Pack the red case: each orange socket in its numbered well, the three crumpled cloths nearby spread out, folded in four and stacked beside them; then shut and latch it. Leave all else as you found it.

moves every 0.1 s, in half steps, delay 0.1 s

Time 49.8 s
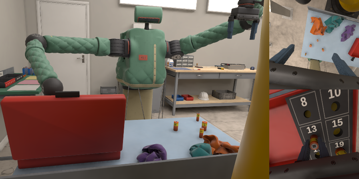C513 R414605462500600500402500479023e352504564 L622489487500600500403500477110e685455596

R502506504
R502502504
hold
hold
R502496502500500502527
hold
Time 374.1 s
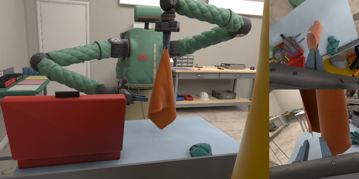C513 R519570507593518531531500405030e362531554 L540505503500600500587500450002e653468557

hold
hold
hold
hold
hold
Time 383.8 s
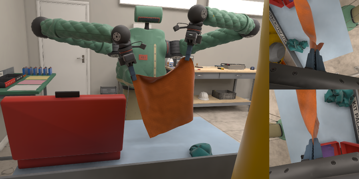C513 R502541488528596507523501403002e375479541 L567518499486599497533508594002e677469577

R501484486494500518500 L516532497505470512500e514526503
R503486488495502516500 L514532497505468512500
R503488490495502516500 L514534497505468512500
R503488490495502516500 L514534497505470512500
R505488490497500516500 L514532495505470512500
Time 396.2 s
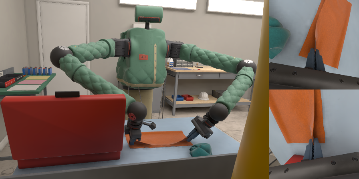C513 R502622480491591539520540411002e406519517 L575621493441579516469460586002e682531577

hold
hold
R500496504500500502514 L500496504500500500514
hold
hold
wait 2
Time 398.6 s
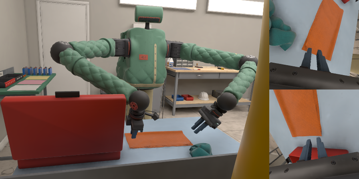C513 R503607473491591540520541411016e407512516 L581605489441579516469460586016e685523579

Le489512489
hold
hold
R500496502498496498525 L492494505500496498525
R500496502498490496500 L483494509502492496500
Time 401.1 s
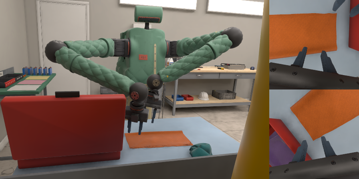C513 R505607477497598518600505492041e399512521 L517605507492599486400492505041e629485541

R497514506495470490500 L431520508503474488500e395526463
R497512506497470490500 L431520506501474488500e400524469
R497514506497472490500 L435520506501474488500
R497512506497476492500 L443518507501478488500
R500506504499482494500 L459510506501484492500
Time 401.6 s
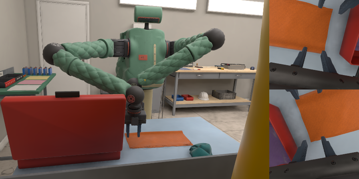C513 R503611477501599515599497515041e395515523 L501610508505599487401503484041e604489534

R502504504498488496500 L473506506500490496500
R502500504498494498500
L500498504
R502496502
L500498502500500500500
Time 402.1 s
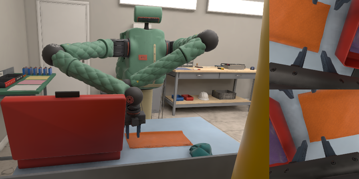C513 R503612478502599514598495521041e395516523 L497612508508599488402505479041e599490533

hold
hold
R502502502 L502500502
R502506504 L502506502
R502514504 L502516502
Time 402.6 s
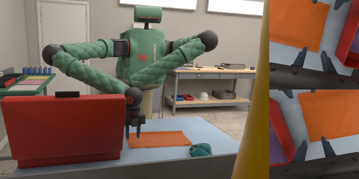C513 R503613478502599514598495521041e395517523 L497613508508599488402505479041e599491533

R500522502502500500500 L500524502e486528495
R500530502 L500530502e482530494
R500532502 L500532502e482534494
R500530504 L500532504
R500524504 L500526504
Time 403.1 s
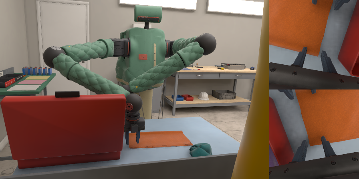C513 R503621478502599515598494521041e396520523 L496621508508599488402505479041e596496532

R502516504 L502516502
R502508502 L502508502
R502502502 L502502502
hold
hold
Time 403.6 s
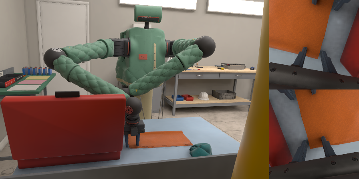C513 R503624478502599515598495521041e397521523 L496624508507599488402505479041e596498532

R502502502500500500460 L502500502500498500460
hold
L502500502500500498500
hold
hold
hold
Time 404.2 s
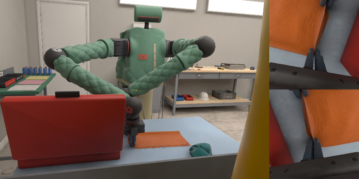C513 R503624478502599515598494521003e397521523 L496624508508599488402506479003e595498532

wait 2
R500498500 L500496502
R498492498 L500490500498500502500
R498482496496500500500 L498480498
R499468494494500499500 L498468496496500500500
R499460490492500499500 L499460494e492482501
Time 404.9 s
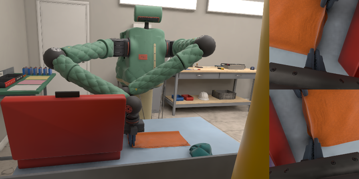C513 R502621476503599513598494521003e396520523 L496621506508599486402505479003e596496532

R497458490492500499500 L497458492496500500500
R493458487492500499500 L493458491496500500500
R491456485492500499500 L491456489494500499500
R487456483490500499500 L485458487494500499500
R481458482490502499500 L481458486494500499500
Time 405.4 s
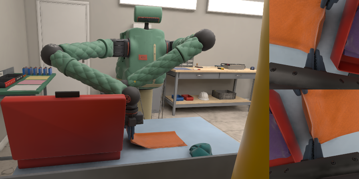C513 R500610472504600506598495522003e391515525 L493610503509598481402505478003e594488533

R476456480490502499500e485482509 L475456484492500499500e472486500
R474454480490500499500 L471454483492502499500e468482501
R472456479490500499500 L467456483492502499500
R468460479492500501500 L465460483494500501500
R462462479492500503500 L461462485496500504500
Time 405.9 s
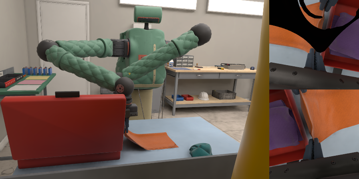C513 R492599467504600498598496521003e384510530 L485599497509596475402504479003e588482534

R456470480493500505500 L457468486495500506500
R451472482495500510500e489486509 L449472485495500510500e468510497
R449474484495500512500e493482505 L447474487497500512500
R447474483495500510500 L447474489497500512500
R445474481495500510500 L445474487497500512500
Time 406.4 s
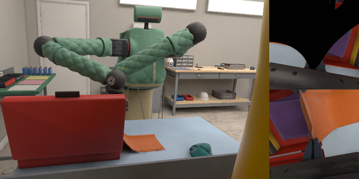C513 R478592462497600494598504521003e379505534 L472592492502596472402496478003e581481533

R447476481495500512500 L445474487495500512500
R447476483495500512500 L445476487495500512500
R447476483495500512500 L445478489497500512500e466524497
R449478485495500514500 L449478491497500512500e468524497
R453482488497500514500 L450480494497502514500e472524498
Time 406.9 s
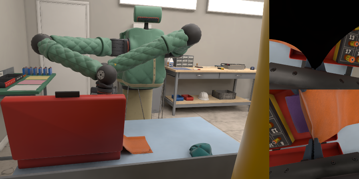C513 R464587457487599491597515521003e374502538 L458586487493595468403486478003e575483533

R455484490497500514500 L452484494497502514500
R455484488495500514500 L454484494497500514500
R453484490495500516500 L454486494497500516500
R455486490497498516500e502494498 L454486496497500516500
R455486490497498514500e502494498 L452486496497500516500
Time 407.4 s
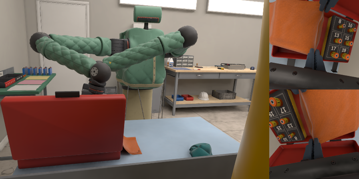C513 R451583454474596488594528521003e372500541 L445583484481592466406473479003e571487533

R457486492495500514500e500498500 L454486496497500514500
R455488492495500514500e502500498 L454488498497500514500
R459492492497500514500 L456492498497500516500
R461494493497500514500 L458494496497502516500e474538498
R462498493495500516500 L460498498497502514500e474536500
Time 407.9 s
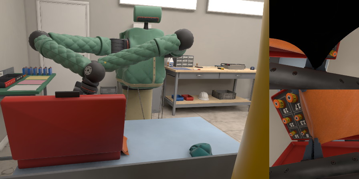C513 R439581452463592486590539520003e369499543 L433581482470588463410461480003e566491533

R462498495495500514500 L460498500497500514500e472538500
R462498495497500514500 L462498499497500514500e472540500
R462498495497498514500 L464498499497500514500e476534502
R464500495497498514500 L462500501497500514500
R464498495495500514500 L462498501497500514500
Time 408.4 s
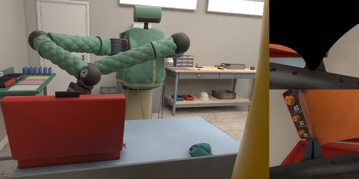C513 R429582450452586483584550519003e368499545 L422582480460583461415450481003e561496533

R466496495495500512500 L466498501499500514500
R470498495497500510500 L472498502499502512500
R478498496497500508500 L478498502497502508500
R488498499497500506500 L486498503497500506500
hold
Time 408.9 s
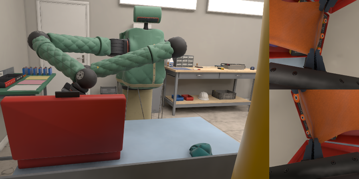C513 R422582449446582482580557517003e367499546 L415582479453578459420443483003e559501533

hold
hold
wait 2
R504500502 L503500506e486510503
R510504503500498498500e513502485 L507504509e488516501
R516512503 L513510509502502498500e494520499
